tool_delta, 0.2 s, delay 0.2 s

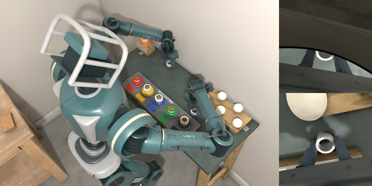R 156 1172 708, 1 100 0, 67 0 -75, 40. L 52 1170 1046, 6 100 5, 64 0 -77, 39. Base. Camera 1195, -9 81 58, 99 11 0

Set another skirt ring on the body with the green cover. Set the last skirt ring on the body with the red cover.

R480485439500499459490 L457493466501500485492 B500500500
